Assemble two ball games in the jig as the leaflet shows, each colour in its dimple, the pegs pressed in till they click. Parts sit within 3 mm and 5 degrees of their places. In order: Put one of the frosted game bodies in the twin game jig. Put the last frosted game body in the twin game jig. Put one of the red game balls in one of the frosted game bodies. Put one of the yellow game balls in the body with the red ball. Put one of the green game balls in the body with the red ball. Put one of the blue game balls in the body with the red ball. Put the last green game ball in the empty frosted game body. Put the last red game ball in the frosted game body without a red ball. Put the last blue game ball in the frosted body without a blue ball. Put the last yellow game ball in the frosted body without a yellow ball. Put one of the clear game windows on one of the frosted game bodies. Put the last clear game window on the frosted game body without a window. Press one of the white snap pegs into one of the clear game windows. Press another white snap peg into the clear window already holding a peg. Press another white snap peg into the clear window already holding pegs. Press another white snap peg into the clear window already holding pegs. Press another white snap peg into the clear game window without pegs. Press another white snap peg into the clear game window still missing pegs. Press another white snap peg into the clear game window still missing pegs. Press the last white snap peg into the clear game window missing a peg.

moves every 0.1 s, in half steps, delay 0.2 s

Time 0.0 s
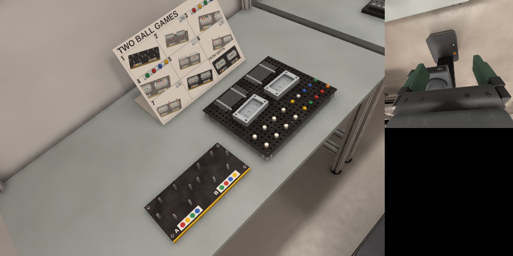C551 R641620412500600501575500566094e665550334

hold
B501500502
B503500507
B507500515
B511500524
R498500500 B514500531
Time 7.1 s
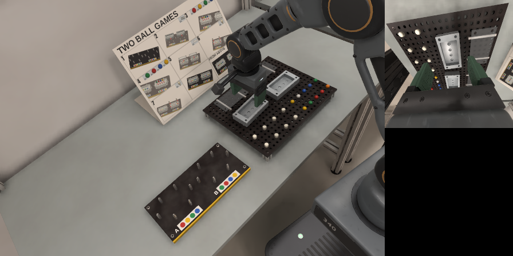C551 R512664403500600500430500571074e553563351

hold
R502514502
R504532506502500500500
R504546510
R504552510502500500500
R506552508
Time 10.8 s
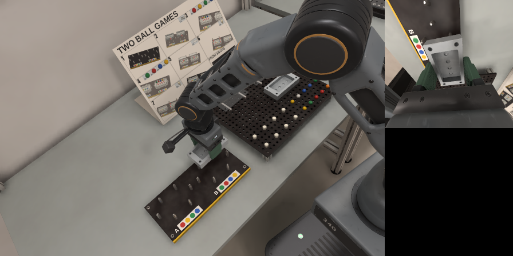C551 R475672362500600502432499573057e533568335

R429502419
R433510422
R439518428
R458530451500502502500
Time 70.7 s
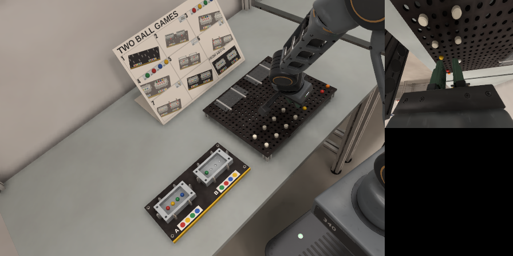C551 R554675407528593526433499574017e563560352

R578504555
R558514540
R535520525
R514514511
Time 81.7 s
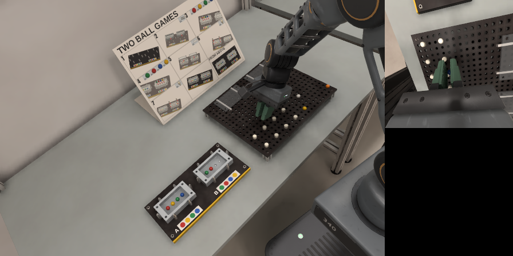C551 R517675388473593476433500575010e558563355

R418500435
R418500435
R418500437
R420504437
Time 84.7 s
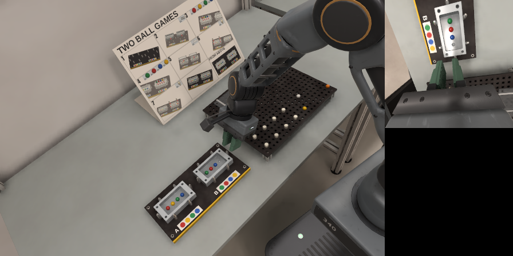C551 R501675371472593475433500575017e552561347

R596502555
R596502555
R596502555
R596500557
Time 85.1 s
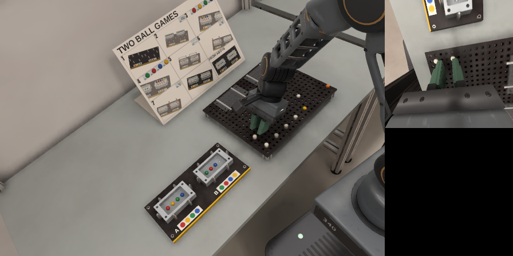C551 R522675383472593475433500575017e562561352

R594502557
R592506553
R576512543
R553520530
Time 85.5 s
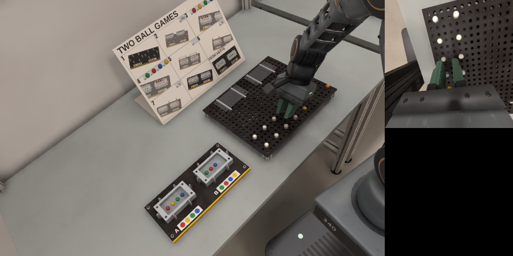C551 R542675394472593476433500575017e571562358

R529520517
R510512508
R502504502
hold
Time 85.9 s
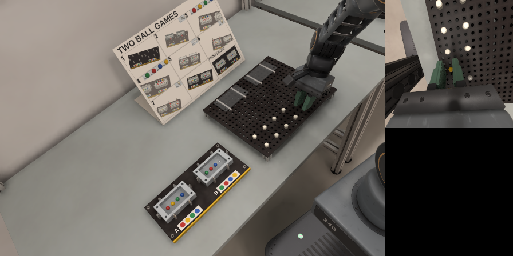C551 R552678400472593475433500575017e574565362

hold
R500510500
R500520500
R500522500
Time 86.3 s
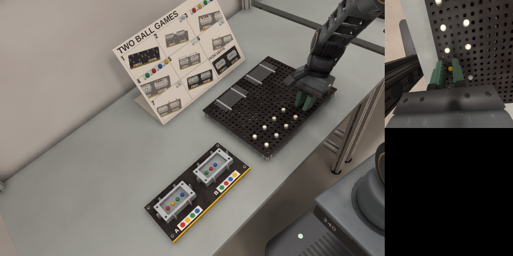C551 R552679400473593476433500575017e573565363

R500520500
R500514500
hold
hold
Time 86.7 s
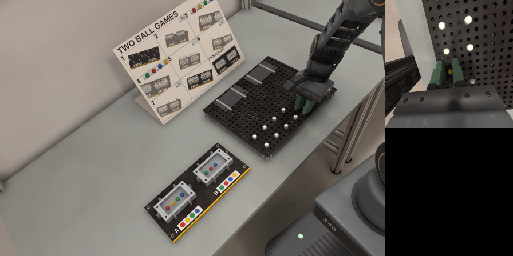C551 R552683400473593476433500575017e573567366

hold
R500500500500500500491
hold
hold
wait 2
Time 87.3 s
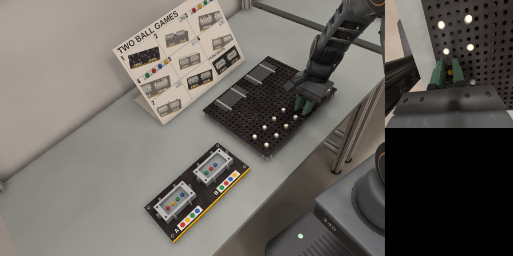C551 R552684400473593476433500575011e573567366

hold
R498488498500500500497
R494470496
R478460487
R451462474
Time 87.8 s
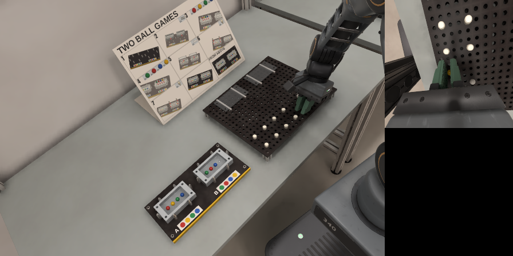C551 R552682400473593476433500575010e573566364

R427472461
R416486453
R412494451
R412500451
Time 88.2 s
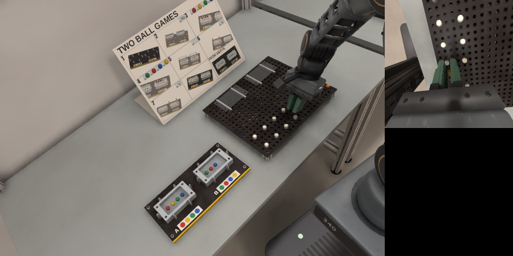C551 R540675393473593476433500575010e567561356

R412500451
R412500451
R412500451
R410500451
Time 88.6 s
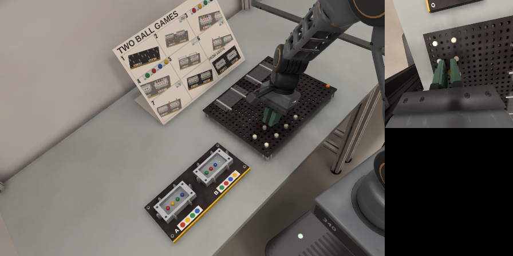C551 R521675383473593476433500574010e559561351

R410500451
R410500451
R412506451
R412512451
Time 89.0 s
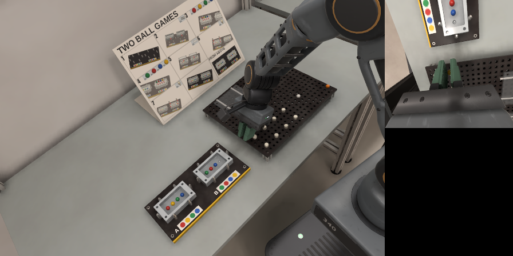C551 R502674372473593476433500574010e550562346

R427528461
R451548474
R474554487
R490544496
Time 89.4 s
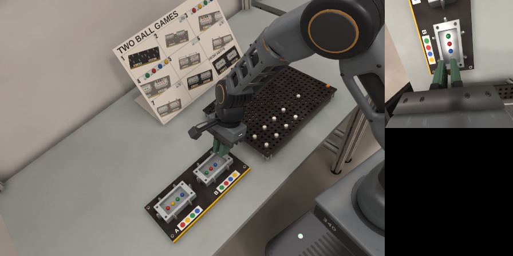C551 R485679363473593476433500574010e540567345

R498528500
hold
hold
hold
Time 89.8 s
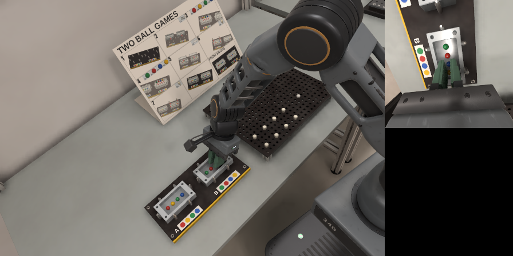C551 R483687362472593475433500574010e536571347

R500500500500500500507
hold
hold
hold
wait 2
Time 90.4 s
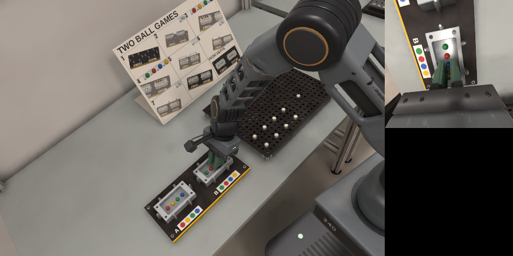C551 R483687362472593475433500574015e536571347

R500494500
R500482500
R502472500
R500466500
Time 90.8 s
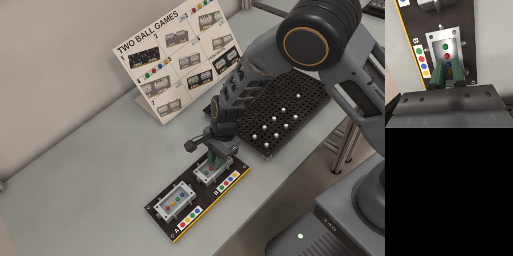C551 R483686362472593475433500575017e537570347

R500472500
R500486500
hold
hold
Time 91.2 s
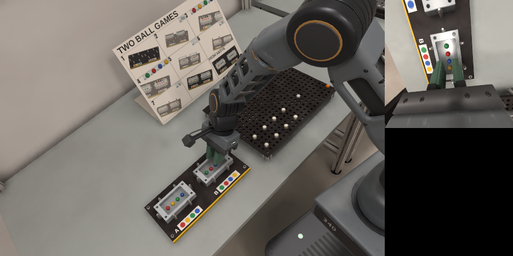C551 R483680362472593476433500574017e540567345

R502486512502500498540
R507470530504500496540
R514470558508500494540
R521482581510500490540
